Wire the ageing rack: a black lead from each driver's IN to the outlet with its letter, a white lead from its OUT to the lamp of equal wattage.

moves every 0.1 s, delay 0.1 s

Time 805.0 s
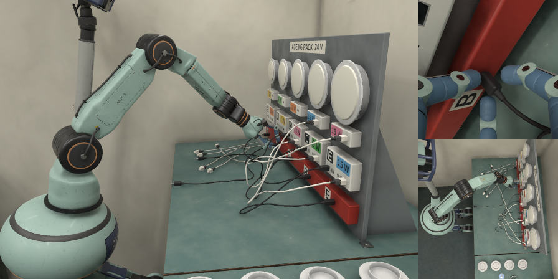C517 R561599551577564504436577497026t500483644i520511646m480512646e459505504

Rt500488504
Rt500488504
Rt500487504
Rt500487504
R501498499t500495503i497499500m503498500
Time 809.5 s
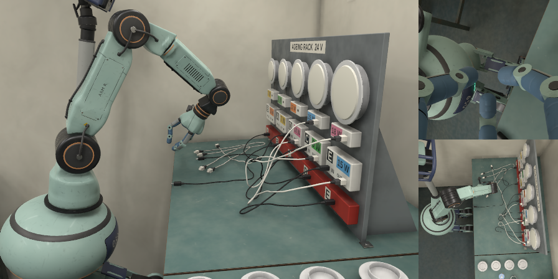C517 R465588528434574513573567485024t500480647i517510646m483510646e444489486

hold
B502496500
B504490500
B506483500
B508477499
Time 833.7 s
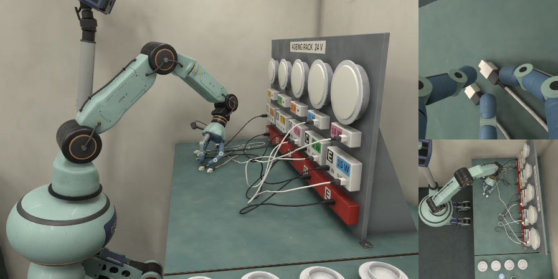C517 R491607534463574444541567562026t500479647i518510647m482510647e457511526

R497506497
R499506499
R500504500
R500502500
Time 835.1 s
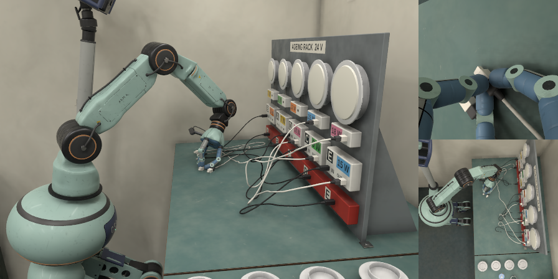C517 R490612532463574444541567562006t500492641i512503643m488503644e458511526

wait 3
Ri484496491
hold
hold
R500498499
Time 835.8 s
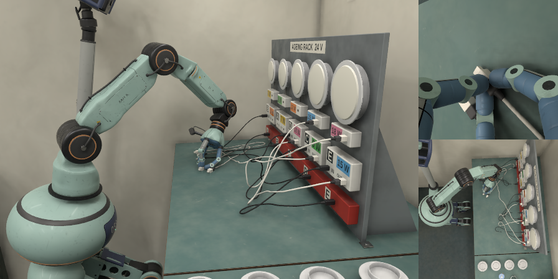C517 R490612532463574444541567562006t500492641i512503643m488503643e458512526

R500494499
R500489500t500503498m517496491
R501486501i483496491
R502485503
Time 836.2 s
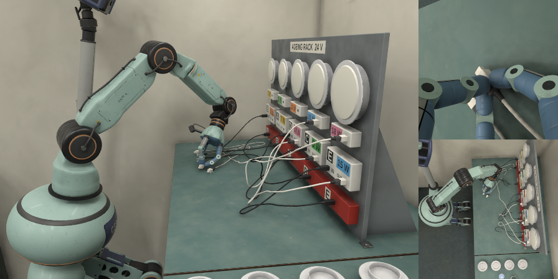C517 R490609532463574444541567562005t500493641i512503643m488503643e457510525

R502483503
R502484503
R502487503
R501492502m518497490
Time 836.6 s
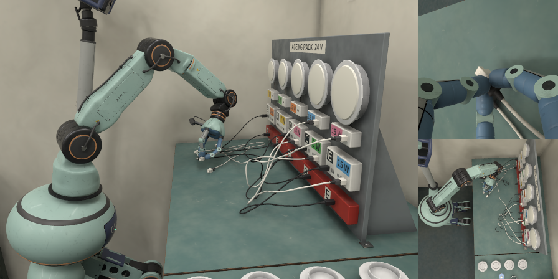C517 R491602533464574444541567562005t500493641i512503643m488503643e455508525

Rt500501499
Ri483497490
hold
R501499500
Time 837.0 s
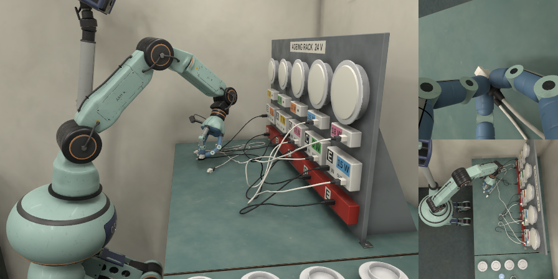C517 R491600534463574444541567562005t500493640i512503643m488503643e454507524

R504492502502499497500t500501500
R507484505504498495500
R509480508506493494500i482498491
R512479511507486493500
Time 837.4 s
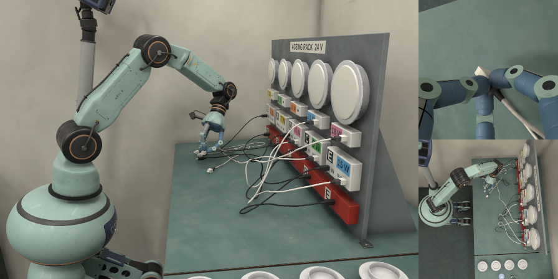C517 R494595536471579447541561568005t500493641i512503643m488503643e451503523

R513481513507481493500
R514482515507477493500m519498490
R515485516507474493500
R515488516506473494500
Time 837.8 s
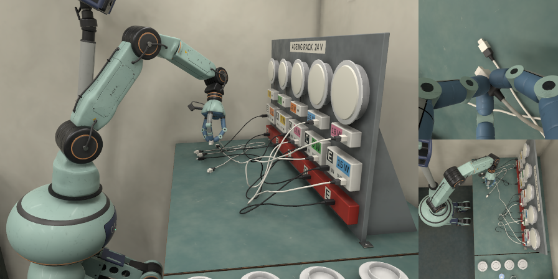C517 R501587543497587451521549585005t500493641i512503643m488503643e443496521

R515490516504473495500i481497490
R516492516502472495500
R516493515501472495500i481498490
R516494515500472496500
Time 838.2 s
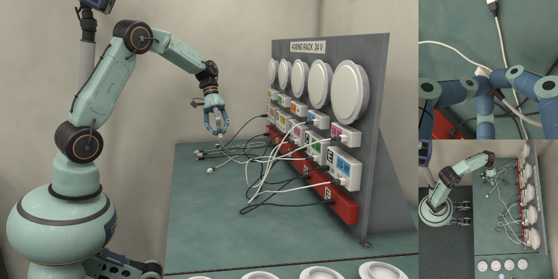C517 R507584549519588458491545589005t500493641i512503643m488503643e439493519

R517495516499472496500
R517497517498472496500
R517497517497472496500
R518497516496472496500
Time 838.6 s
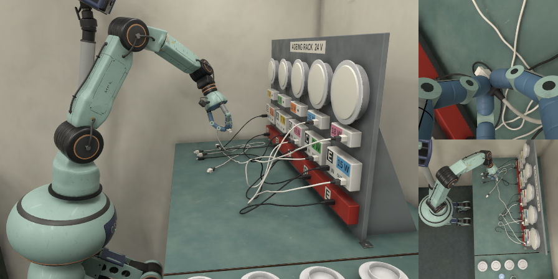C517 R515582557540586469457548576005t500493641i512503643m488503643e436491518

R519498516495472496500t500500501i481498489
R520499516494473496500m519498489
R522499516493473495500
R523499516492473494500
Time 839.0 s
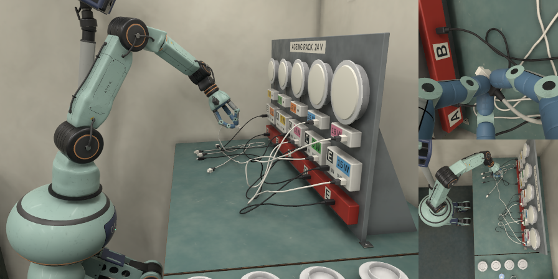C517 R524581565556581482433557548005t500493641i512503643m488504643e436491518

R525499516492473494500i480498489
R528500517492474494500
R532501516491476493500m520497489
R536500515491478493500t500499500
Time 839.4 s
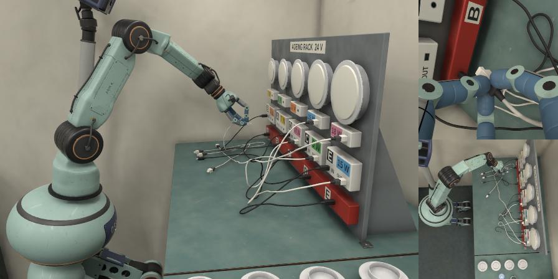C517 R536580573567574498426567512005t500494641i512504643m488504643e438493519

R536500512495486493500
R535500508498494494500
R528500505500498496500
R519500502501501497500
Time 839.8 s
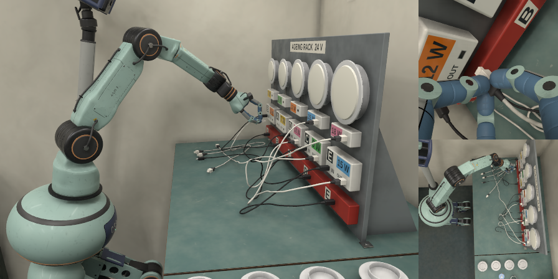C517 R551580579573568505432573493005t500493641i512504643m488504643e445499523

R510500500
hold
Rt500499501
R500500500
hold
